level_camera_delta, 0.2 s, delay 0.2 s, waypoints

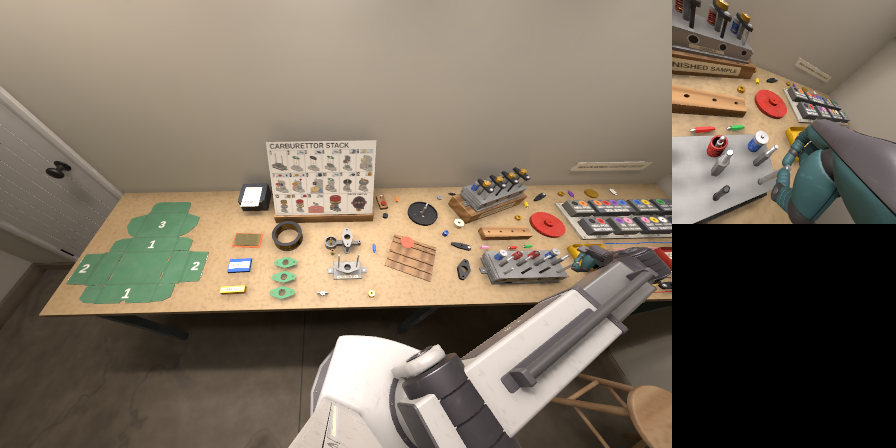R 818 710 329, -1 100 1, 70 0 71, 0, tips 17 38 104, 19 55 103, 7 32 70, -8 28 64, -17 31 56. Base. Camera 1678, 0 82 58, 100 0 0

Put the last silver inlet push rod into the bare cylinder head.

R500506500500500500501t501505497i501495497m500500500r500500499l501500501 B500500500
